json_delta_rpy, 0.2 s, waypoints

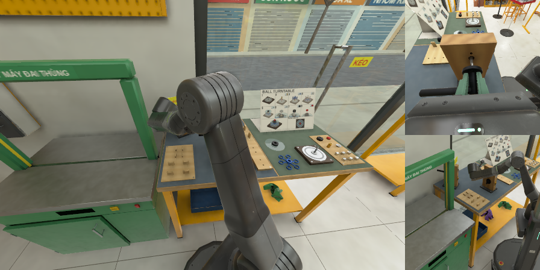R 264 451 189, 61 -51 -61, -60 -80 6, 18. Base. Head 47 38. Camera -112 66 589, 54 58 -61, 73 -68 0

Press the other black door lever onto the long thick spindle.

{"arm": {"position": {"x": 6.3, "y": -5.1, "z": 1.5}, "rotation": {"roll": 0.6, "pitch": 0.0, "yaw": 0.1}, "grip": 0.00}}
